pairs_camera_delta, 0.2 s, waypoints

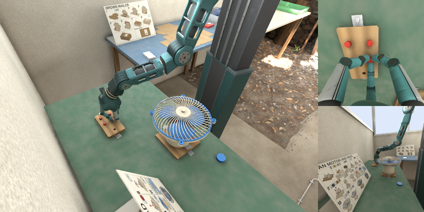R -229 61 884, -5 71 70, 99 -3 10, 9, tips 0 -13 152, 10 6 153, -12 7 152. Base. Camera 1479, 5 -72 -69

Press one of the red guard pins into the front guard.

position x=+1 y=-3 z=-5 rotation rx=-0.2 ry=+0.1 rz=+0.0 grip=-9 thumb thumb_x=+0 thumb_y=+11 thumb_z=-5 index index_x=-15 index_y=-8 index_z=-10 middle middle_x=+14 middle_y=-8 middle_z=-9 | base forward=+0 left=+0 turn_left=+0.0
